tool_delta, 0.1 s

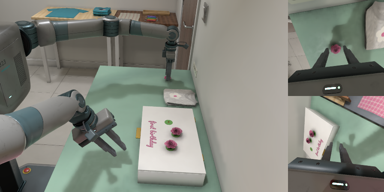R -66 612 621, 48 85 23, -82 53 -24, 29. L 169 691 1321, -1 100 0, -4 0 -100, 62. Base. Camera 723, 2 54 84, 100 -4 0

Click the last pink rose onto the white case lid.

R500500500 L500500510501500500497 B500500500
